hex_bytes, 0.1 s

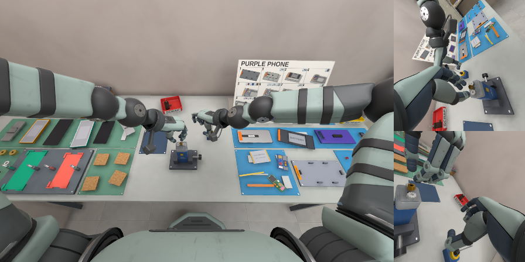R 9 486 351, -27 96 0, -61 -17 77, 33, tips 13 8 92, 13 71 92, 5 37 62, -8 33 55. L -68 442 274, -1 100 0, -87 -1 -49, 12, tips 13 -27 105, 20 -52 105, 6 -52 106, -8 -34 55. Base. Head 0 55. Camera 622, 0 82 57, 100 0 0

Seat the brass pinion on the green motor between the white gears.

7667EB8147CC88F8B596F800800800800800800800800800800800800800800800800800800D8E800800800800800800800800800800800800800800800800800
